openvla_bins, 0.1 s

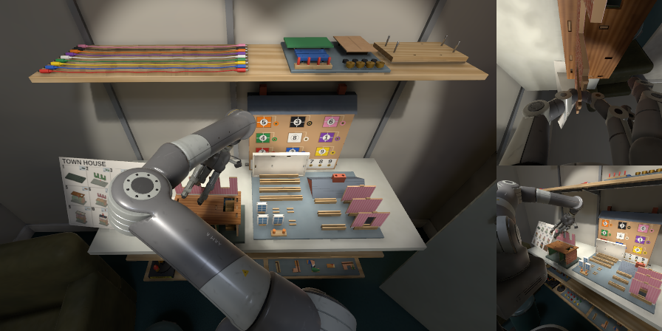R -189 47 869, -58 64 51, 2 64 -77, 0, tips 0 -12 175, 30 95 176, 0 10 178, -30 95 177. Base. Camera 889, 0 -72 -70

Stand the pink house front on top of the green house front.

128 127 132 127 128 127 0 128 128 128 128 128 128 128 128 128 128 128 128 128 128 128
